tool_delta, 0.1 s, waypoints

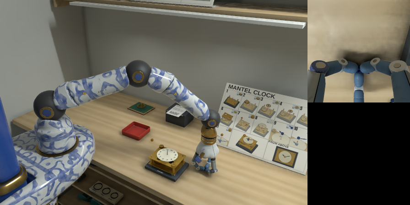R 218 768 886, 1 100 -1, -45 1 89, 7, tips 0 -11 131, 10 6 131, -10 6 131. Base. Camera 766, 0 45 89, 100 0 0

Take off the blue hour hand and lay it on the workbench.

R500500501500500499493t500500499i499500500m501500500 B500500500
